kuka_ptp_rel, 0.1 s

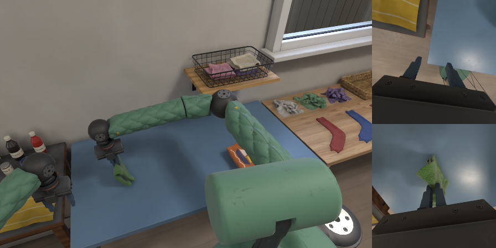R joints 98 3 -97 87 -85 90 -92, 721 234 890, 2 -11 -99, -9 -99 11, 9. L joints 105 83 -97 129 96 -95 41, 550 448 942, 0 0 -100, -9 -100 0, 61. Torso joints 534. Base. Camera -73 221 1714, 71 -29 -64, -39 -92 -1

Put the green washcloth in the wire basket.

R: PTP_REL {A1 0.84, A2 1.11, A3 0.82, A4 1.29, A5 0.65, A6 0.51, A7 -0.11}
R: GRIP(4.1)
